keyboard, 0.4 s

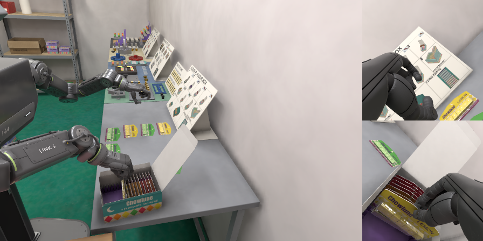R -153 527 556, 12 99 3, 94 -12 31, 0, tips 13 34 104, 19 43 105, 7 43 105, -8 36 47, -18 35 43. L -150 483 1037, 50 87 -1, -87 50 2, 18, tips 14 -18 91, 14 -61 92, 6 -36 62, -9 -34 55, -18 -33 50. Base. Camera 643, 3 49 87, 100 -6 0

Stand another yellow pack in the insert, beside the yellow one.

R> f1 s1 k1 q3 L> x1
